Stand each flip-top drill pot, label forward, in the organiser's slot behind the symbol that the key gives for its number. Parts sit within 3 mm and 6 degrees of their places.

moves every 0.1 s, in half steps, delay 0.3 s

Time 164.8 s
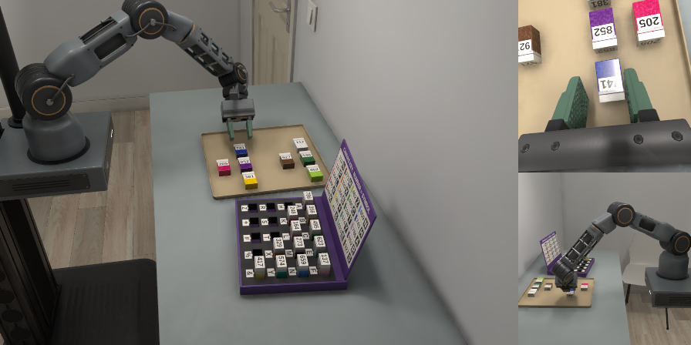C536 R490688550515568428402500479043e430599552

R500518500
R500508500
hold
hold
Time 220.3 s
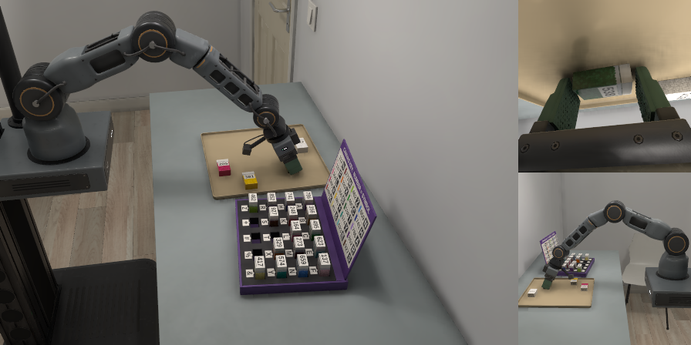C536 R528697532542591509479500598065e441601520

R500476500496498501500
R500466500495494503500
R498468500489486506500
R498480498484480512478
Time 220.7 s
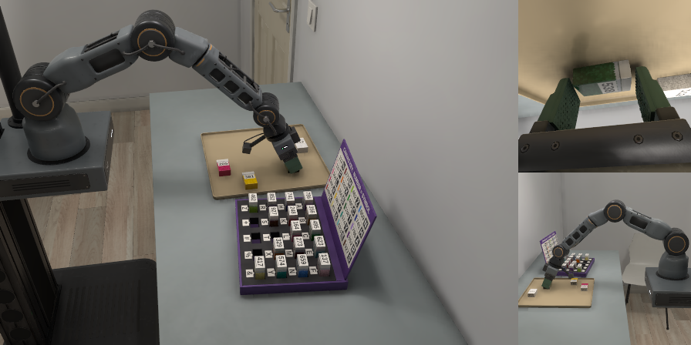C536 R528695532541591509479500598065e441600520

R498490500479476515500
R498498500477474515500
R496502501475472516500
R496502501475472516500
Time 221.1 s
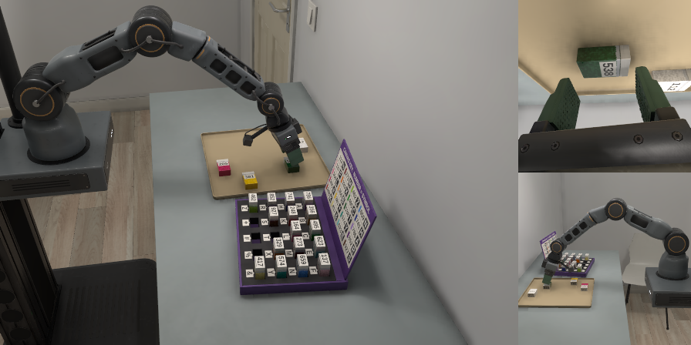C536 R528690531535594504468508594065e439598521

R496500503475472516500
R496500503477472517500
R498500502477472517500
R498500502475472516500
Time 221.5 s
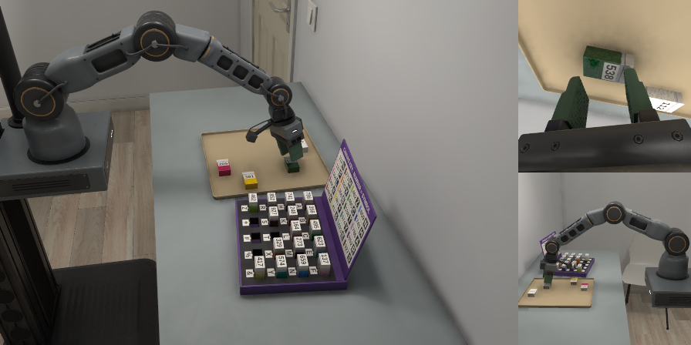C536 R527690532525597493448519583043e441601524

R498498502475472516500
R497498505475472516500
R496500503477472515500
R498500502477472515500
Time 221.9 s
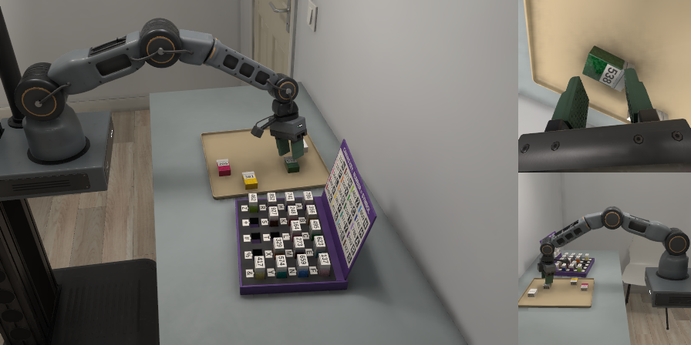C536 R527690532516597479430526567043e443607527

R498498502475472517500
R498498502475472517500
R498498502475472516500
R500498502477472515500
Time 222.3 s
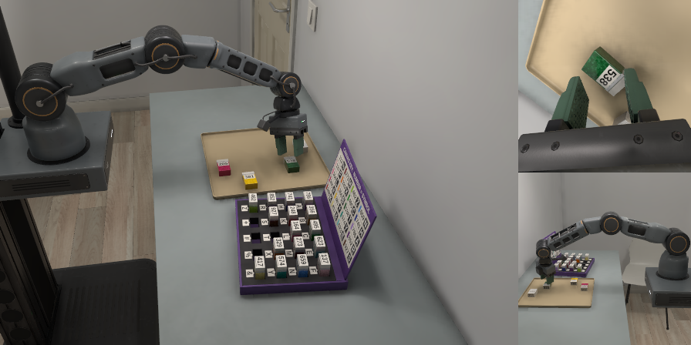C536 R526689533511593465415527546043e444613531

R501498504477472515500
R501498504475472516500
R501496504475472516500
R500496502477472515500
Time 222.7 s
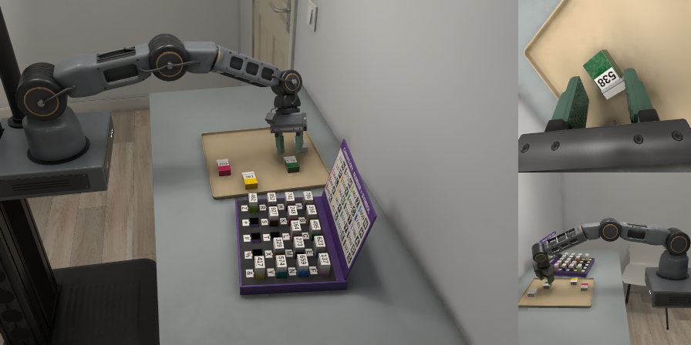C536 R526689533509587451405522523043e445619535

R500496502477472515500
R500498500475472516500
R502498500477474515500
R502498500482478512500
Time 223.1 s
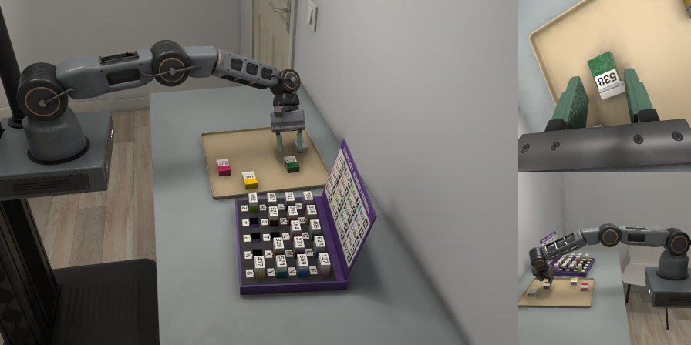C536 R526688534511578438401513499043e444625538

R500498500488486509500
R500498500493492504500
hold
hold
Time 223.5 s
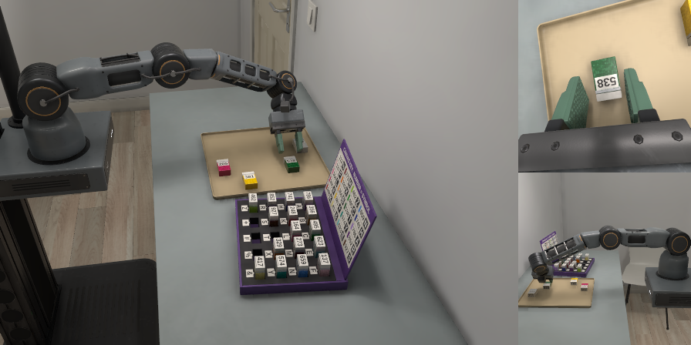C536 R527688534515569429402502481043e444627541

hold
R502518498500500502500
R502534498
R502540498
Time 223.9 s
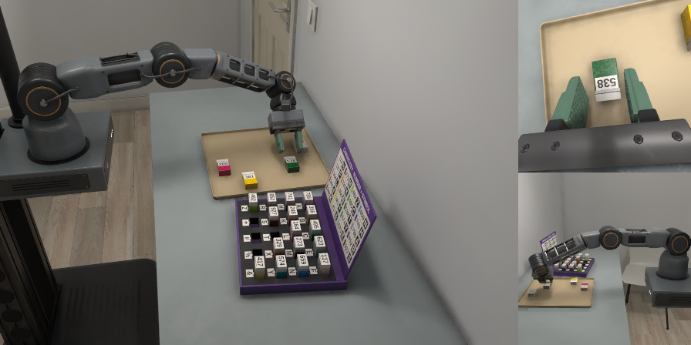C536 R527688534516568428402501479043e444627541

R500530500500500500486
R500520500
hold
R500502500
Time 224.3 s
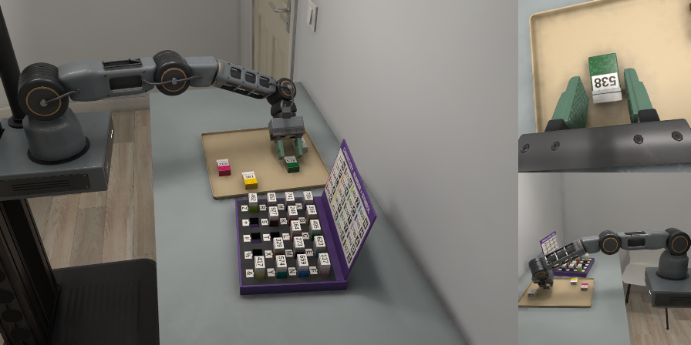C536 R527694534515568428402500479043e444633541

hold
R500500500
hold
hold
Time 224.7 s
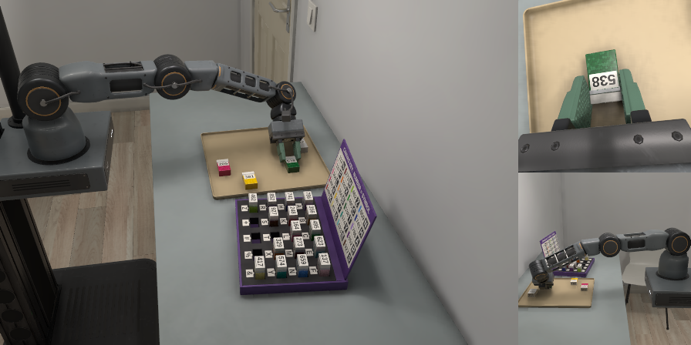C536 R527696534515568428402500479034e444636541

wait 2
R500494500
R500488500502502500500
R498474498507508494500
R495462497514514489500
R494456491521520485500
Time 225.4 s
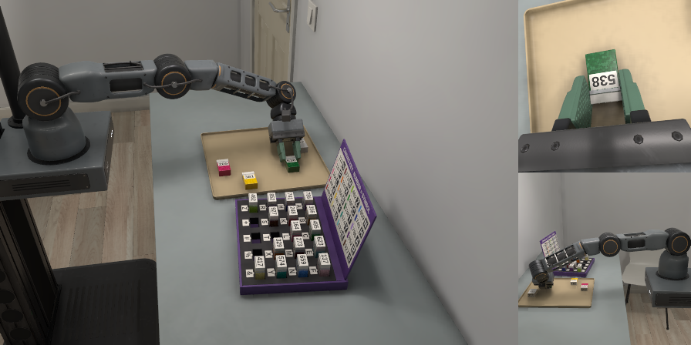C536 R527695534515568428402500479033e444635541

R488462484525522483500
R482464473525524481500
R476460462525524481500
R471454451527524482500
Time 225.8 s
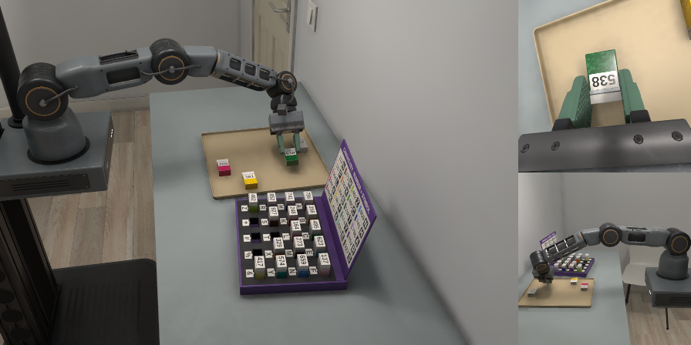C536 R526687533514575435401510490033e444624540

R469450441527524482500
R466450436526526480500
R466454434526526480500
R470460433525524483500
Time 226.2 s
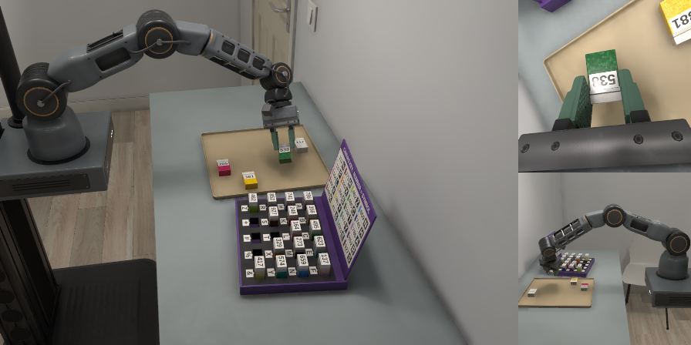C536 R521679524515584448403524510033e440604532

R473464430525524483500
R475470430525524481500
R475476430526524480500
R479482429527524482500
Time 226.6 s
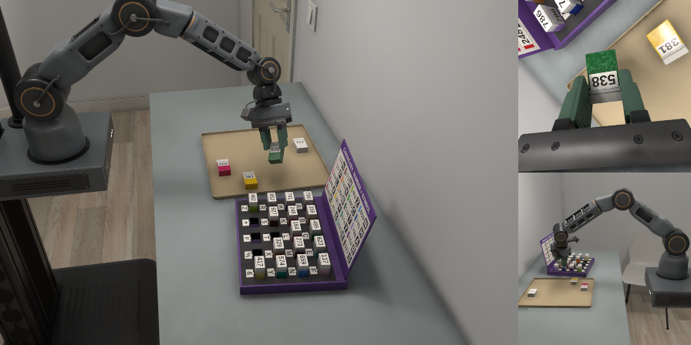C536 R514670510519590461411533533033e432586522

R483488428525524483500
R485494428525526481500
R485500428525526481500
R487508427525524481500
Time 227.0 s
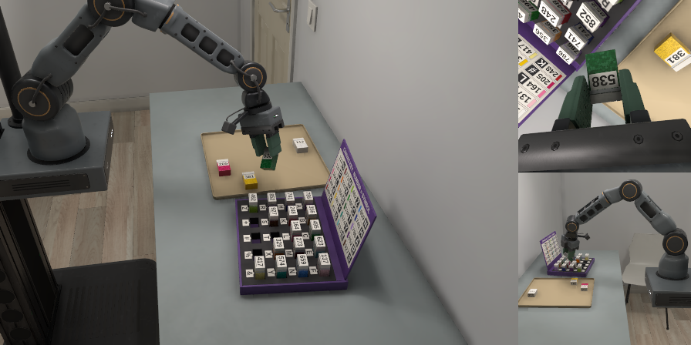C536 R509665495526593475424536554033e424577512

R491514428525524481500
R495518427526524480500
R497524427526524480500
R499530427526524480500
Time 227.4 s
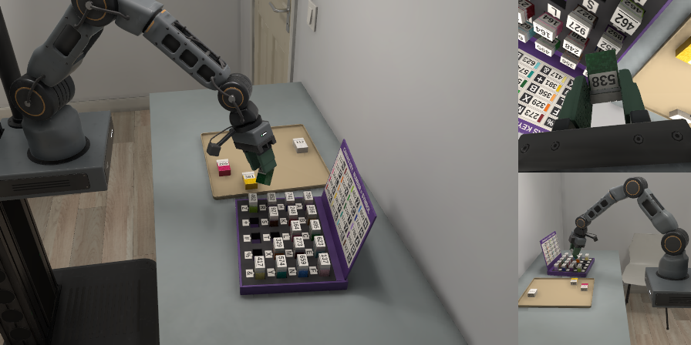C536 R506666480536592487441534573033e420574503

R500534431525524481500
R501534438525524481500
R505534448525526481500
R508530460526526480500
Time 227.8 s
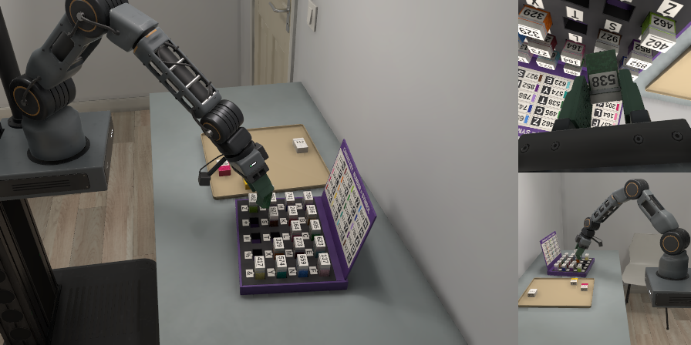C536 R506671464547588497459525588033e420577494

R512528469526524480500
R514526481525522481500
R518522488521520483500
R516514497514514489500
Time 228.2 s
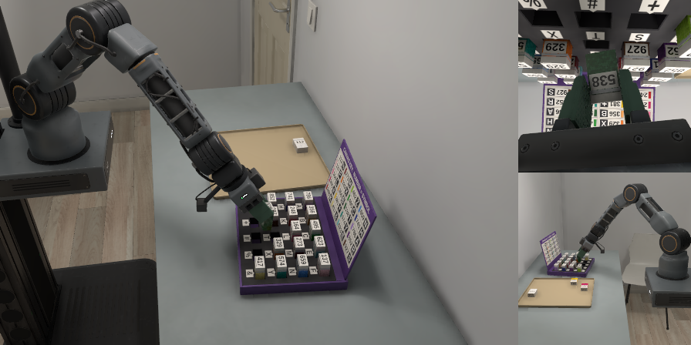C536 R507678454559581503479512597033e422583485

R508508500507508492500
hold
hold
hold
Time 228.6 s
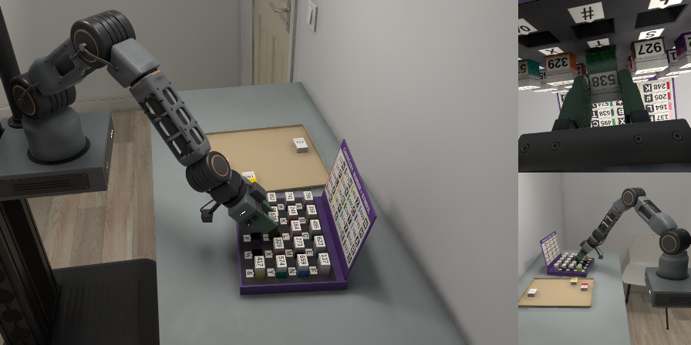C536 R510682452567574505491501600033e424588481

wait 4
R504502499502500500500
R506504499
R508506498
R506504501
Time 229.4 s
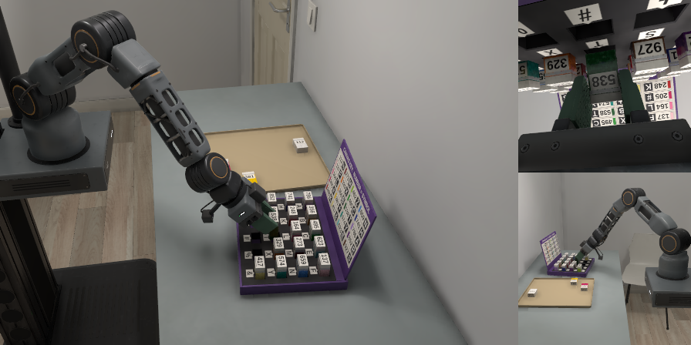C536 R511683452568573505492501600033e424588481

R504506501
R502508500
R502512500
R500512500
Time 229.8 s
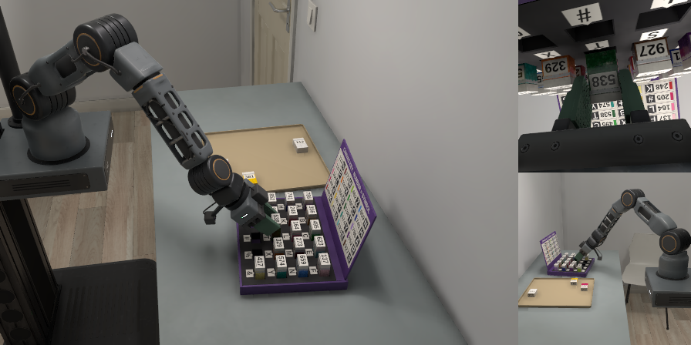C536 R512684452568573506492500600033e425589480

R498512500
R498512500
R500512500
R500512500
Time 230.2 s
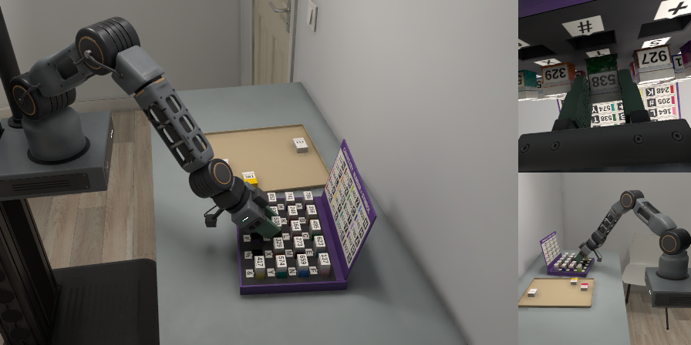C536 R512686452568573506492500600033e426591480

R500512500
R500510500
R500506500
hold
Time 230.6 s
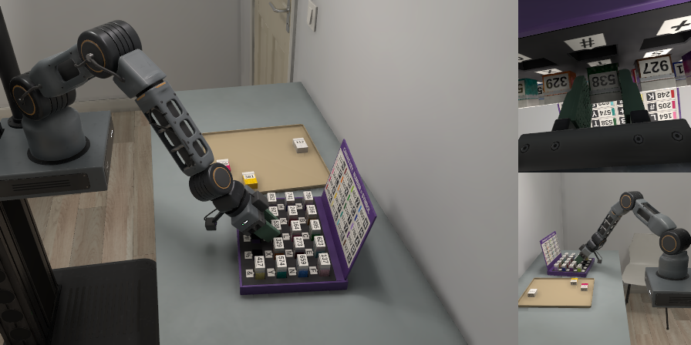C536 R512689452568573506492500600033e427592479

hold
R500500500500500500510
hold
hold
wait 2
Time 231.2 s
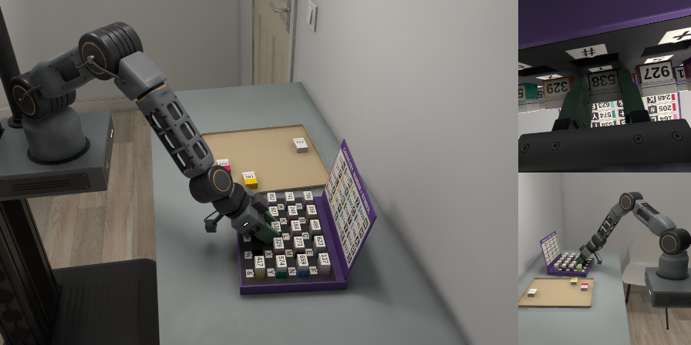C536 R512690452568573506492500600033e427593479

hold
R498498500
R494496501
R487488499498498500500
R477480497495494503500
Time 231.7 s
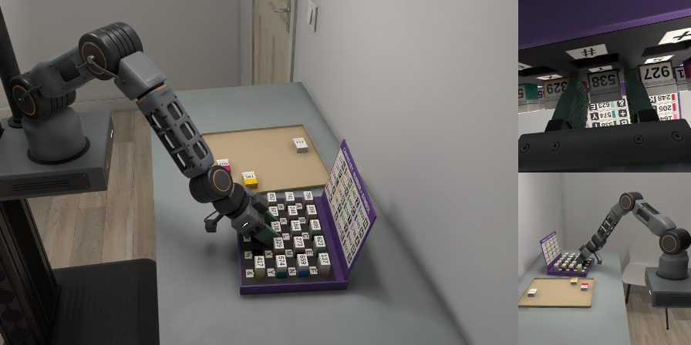C536 R512690452568573506492500600043e427593479

R471476498489488508500
R474480503482482514500
R480486510475478519500
R484490522474476520500
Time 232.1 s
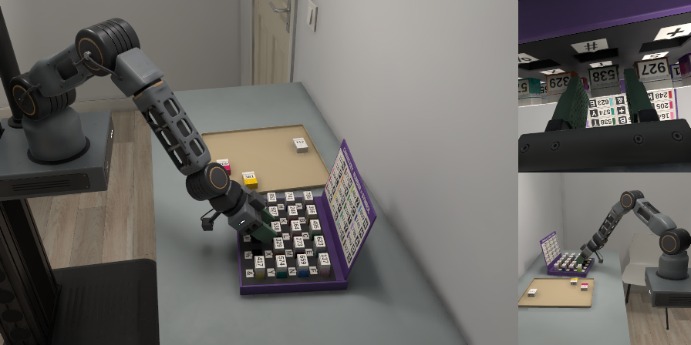C536 R509687451568573506490502599043e425590479

R486490532474476520500
R485490544474476520500
R480488553474476520500
R478486562474476520500
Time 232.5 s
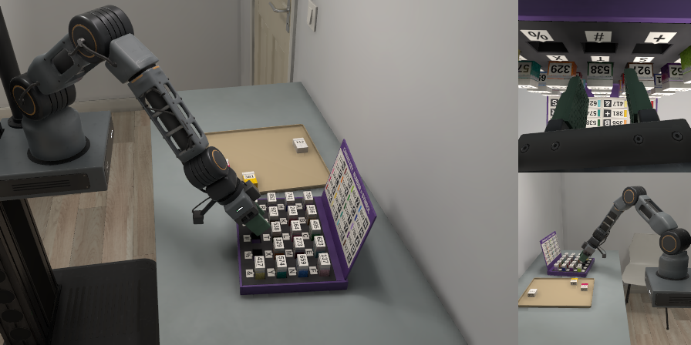C536 R505684453558582503475515596043e423585483

R476486568474476520500
R474488571475474519500
R474488571476474521500
R476490570474476522500
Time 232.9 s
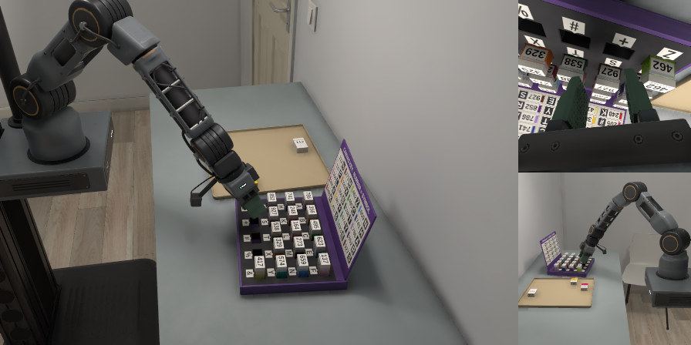C536 R501681464546589495456528585043e422579491

R476490570474476520500
R476492570474476520500
R476494568474476520500
R476496570474476520500
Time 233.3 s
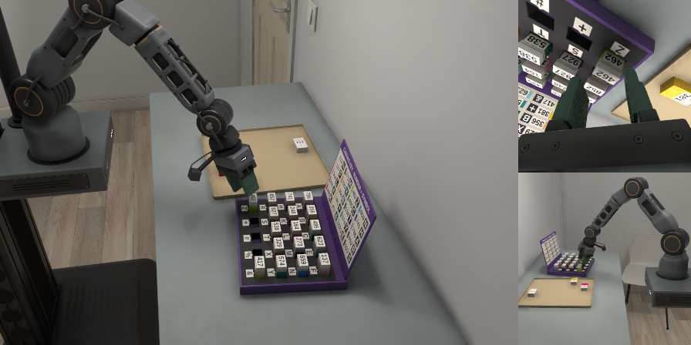C536 R495679479534593485437534570043e419574501

R476496570474476520500
R476498570474476520500
R476500570475474519500
R476502570475474519500
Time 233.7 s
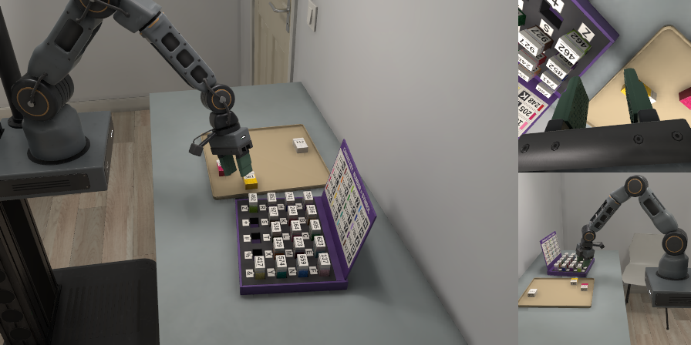C536 R490678494525593472422536550043e418572511

R477502568474476520500
R477504568474476520500
R479506566475476519500
R482508559475476519500
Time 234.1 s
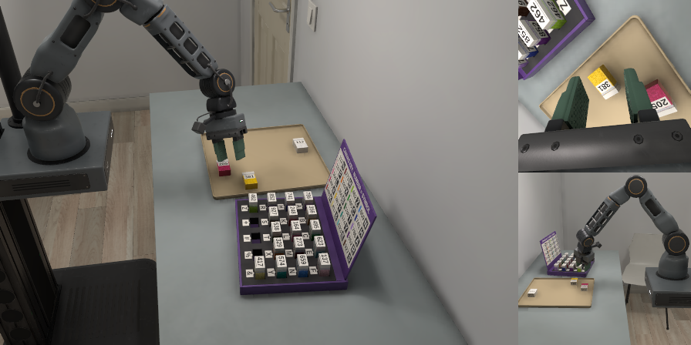C536 R485677509519589459410532528043e418572521

R484514548474476520500
R489524537474476520500
R491532526475476519500
R495536515475476519500
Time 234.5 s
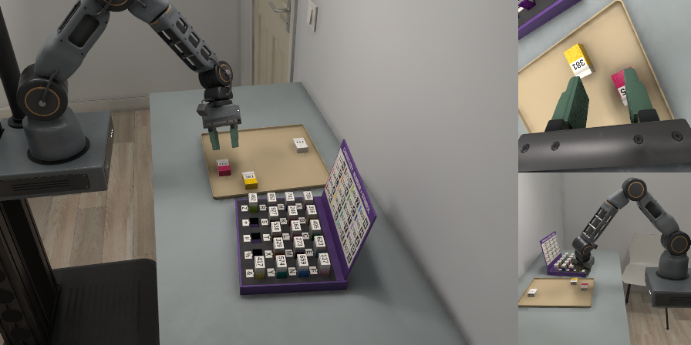C536 R480678523515582445403522506043e419575531

R497532507479480517500
R500522502486486511500
R500510498491492506500
hold
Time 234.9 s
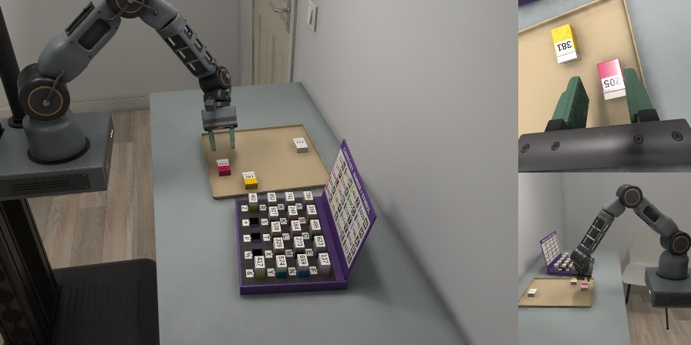C536 R478684529515573433401507486043e424582539

hold
hold
R498520500
R498538500502500502500
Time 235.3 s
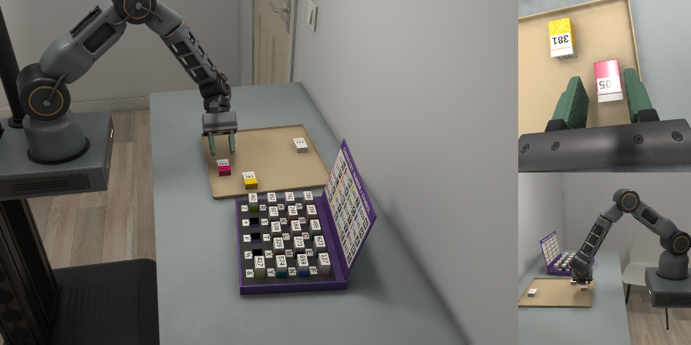C536 R478687529516568428402500479043e426586542

R498542500
R500534500500500500486
R500522500
R500510500
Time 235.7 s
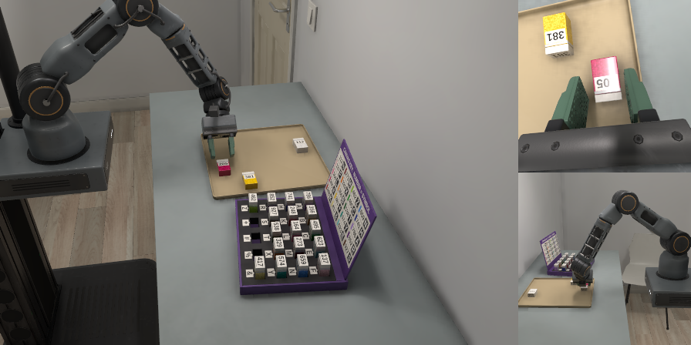C536 R478691529515569429402500479043e427588542

hold
hold
R500500500
hold
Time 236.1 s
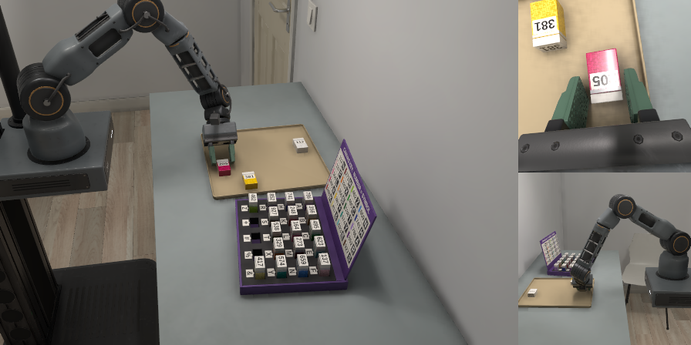C536 R478696529515569429402500479043e429592543

hold
hold
hold
hold
R500496500502500500500
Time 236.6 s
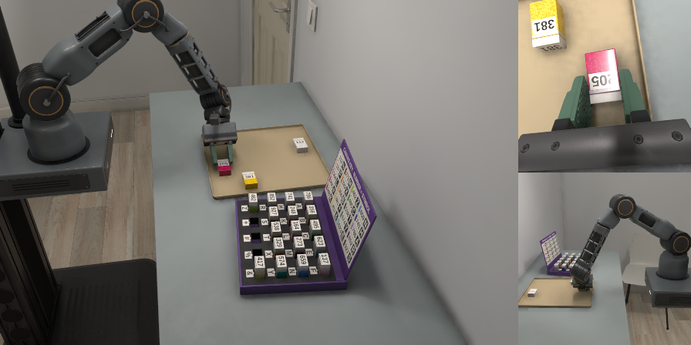C536 R478696529515569429402500479034e429591543

R500488500504502497500
R500474498507506494500
R499464496512512491500
R502462491519518486500
R503468483523522483500
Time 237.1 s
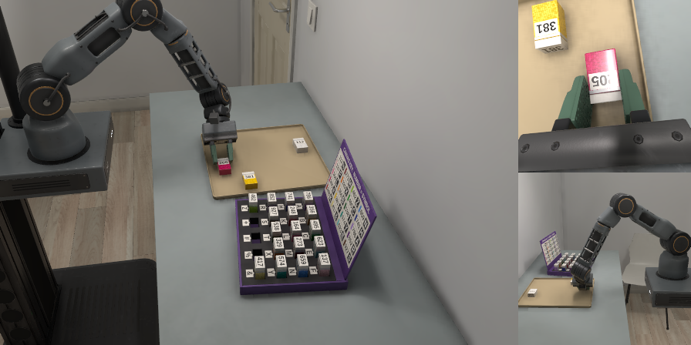C536 R478695529516570430402502480033e429590543

R506474472525524483500
R509476463525526483500
R511474453526526480500
R511470445526524480500
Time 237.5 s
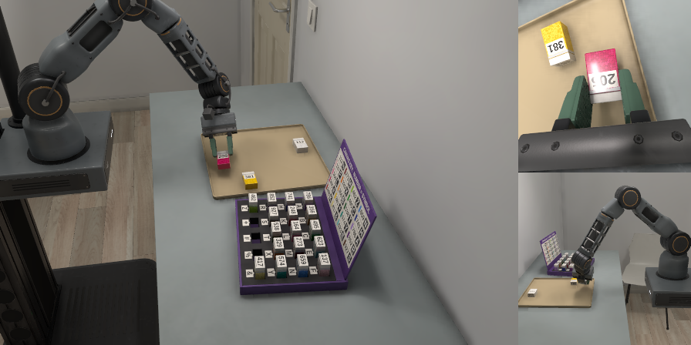C536 R478687526514578439401514494033e425583538

R511468436526524480500
R515470434525524481500
R515474434525524481500
R515476434525524481500
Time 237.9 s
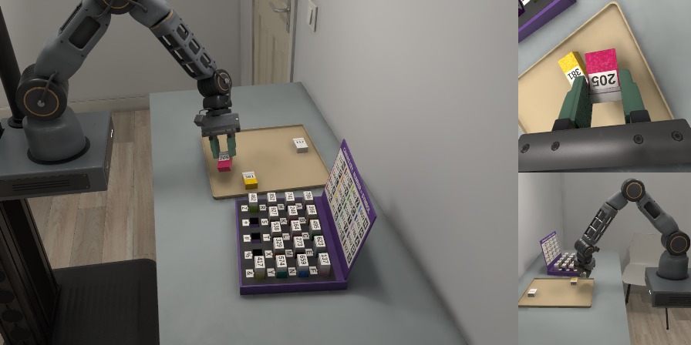C536 R481682516516586452405526516033e421575528

R514480432525524481500
R514484432525526481500
R514486432526526480500
R517488433526524480500
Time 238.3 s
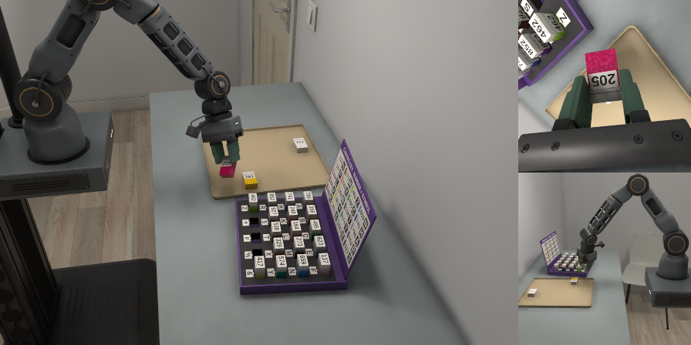C536 R484676502521591465414534538033e416570517

R516492431525524481500
R517498433525524483500
R515502434527524482500
R516502431526524480500
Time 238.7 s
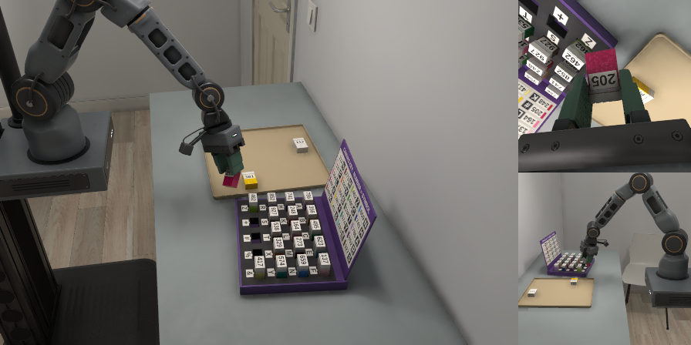C536 R487674488529593479428536559033e413568508

R514506432525524481500
R516508431525526481500
R517512433526526480500
R515514436526524480500
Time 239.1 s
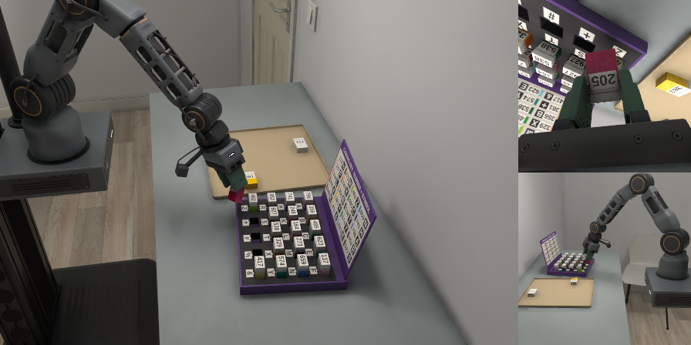C536 R490674473539592491445531577033e413570499

R514516442526524480500
R514516452525524481500
R515516462525524481500
R515516472525524481500
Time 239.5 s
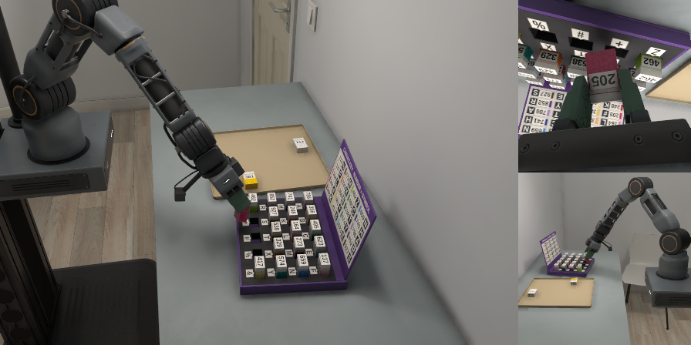C536 R494677459550587500463521591033e415574490

R517516482525524481500
R518518490521520483500
R515514495514514489500
R508506500507508494500
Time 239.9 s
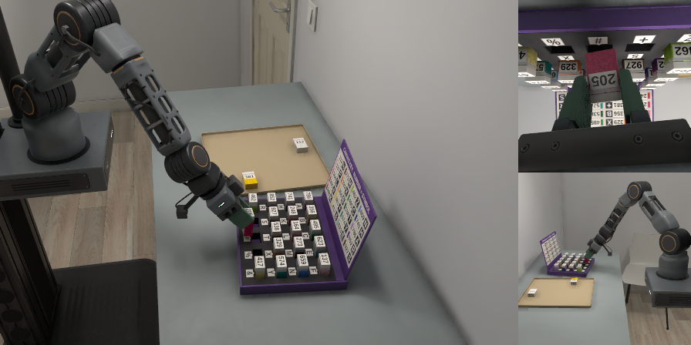C536 R497680452562578505482508598033e417580482

R502502502
hold
R500500500502500500500
hold
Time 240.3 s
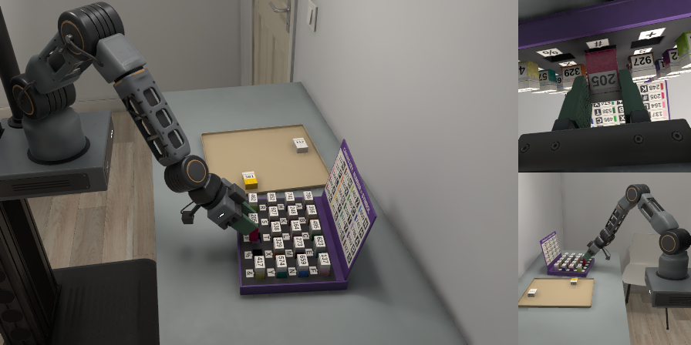C536 R499683451568573506491500600033e419583480

R500500500
hold
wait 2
R502500502
R504502501
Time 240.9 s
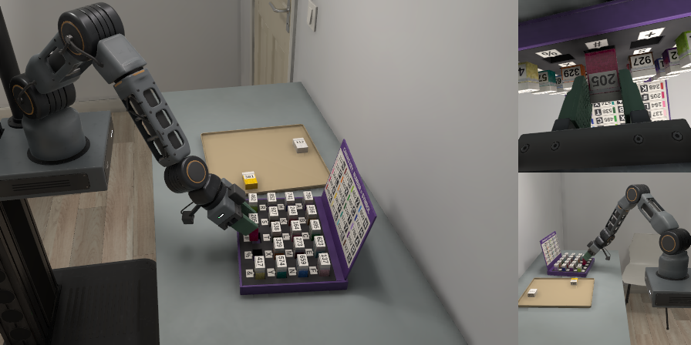C536 R499683451568573507491499600033e419584479

R506504501498500498500
R506504499
R504506499
R502508500
R500510500
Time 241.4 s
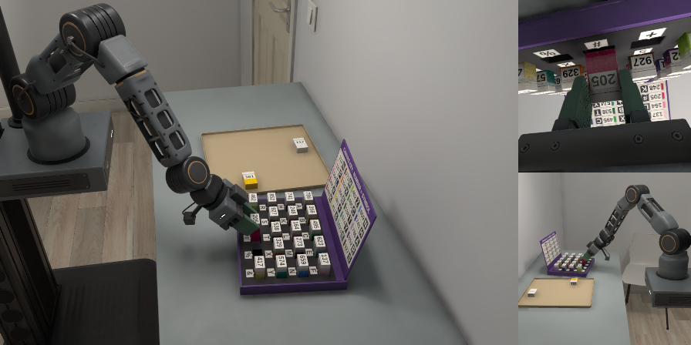C536 R500683451568573506491500600033e420584479

R500512500
R498514500
R498512500
R498510500
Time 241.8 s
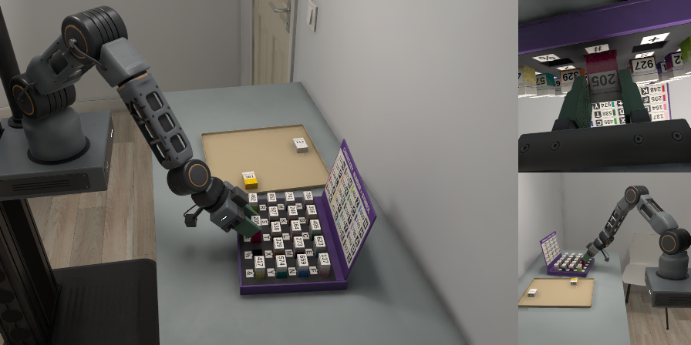C536 R501685451569572506491500600033e421585479

R498512500
R498512500
R498512500
hold
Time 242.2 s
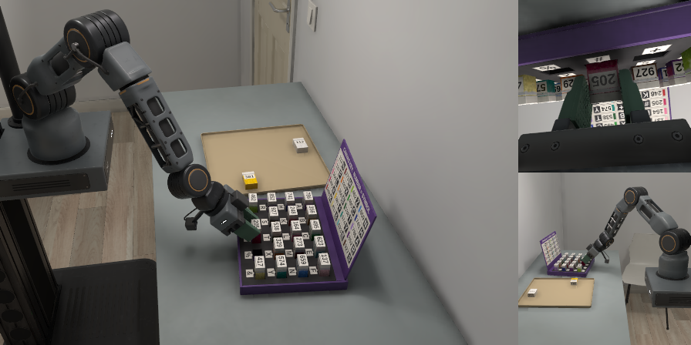C536 R501688451569572506491500600033e422587478

hold
hold
R498500500500500500510
hold
